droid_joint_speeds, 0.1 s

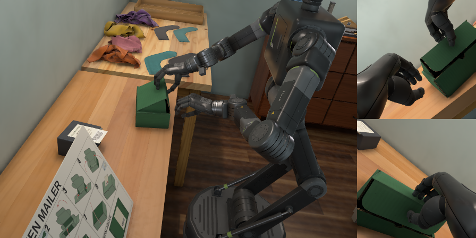R joints 40 25 -68 113 -4 -80 69, 466 -26 928, 32 4 -95, 94 8 32, 33, tips 15 23 124, 21 71 125, 4 73 125, -12 72 122, -27 89 109. L joints 33 51 -89 127 -46 -66 97, 379 112 908, 62 -15 -77, -75 19 -64, 13, tips 15 -33 124, 21 -61 125, 4 -61 125, -12 -61 122, -27 -64 109. Torso joints 375. Base. Camera 412 1236 1580, -2 -85 -53, -99 -6 13

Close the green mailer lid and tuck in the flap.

[0.00, 0.00, 0.00, 0.00, 0.00, 0.00, 0.00, 0.81, 0.000, 0.000, 0.000, 0.000, 0.000, 0.000, 0.000, 0.000, 0.000, 0.000, 0.000, 0.000, 0.000, 0.000, 0.000, -0.30, -1.09, 0.02, -0.73, -0.60, -0.95, -0.12, 0.87, 0.000, 0.000, 0.000, 0.000, 0.000, 0.000, 0.000, 0.000, 0.000, 0.000, 0.000, 0.000, 0.000, 0.000, 0.000, -0.001, 0.000, 0.000, 0.00]
